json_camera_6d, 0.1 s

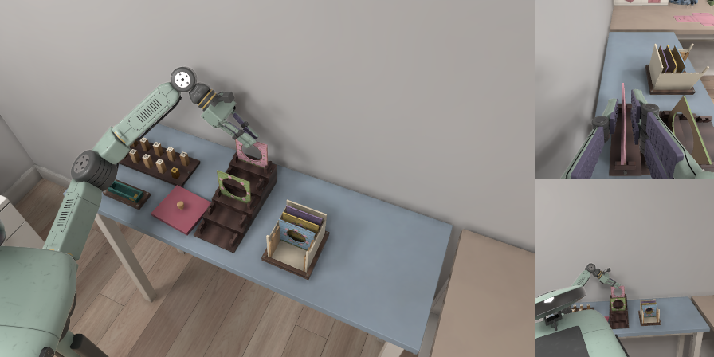R -51 -119 1256, 74 64 23, -44 71 -55, 17. Base. Camera 1996, -4 -63 -78
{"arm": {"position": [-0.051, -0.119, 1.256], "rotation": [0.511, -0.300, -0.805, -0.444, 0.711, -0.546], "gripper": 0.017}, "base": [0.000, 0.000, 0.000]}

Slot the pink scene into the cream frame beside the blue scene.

{"arm": {"position": [-0.052, -0.112, 1.263], "rotation": [0.511, -0.300, -0.806, -0.444, 0.710, -0.546], "gripper": 0.014}, "base": [0.000, 0.000, 0.000]}
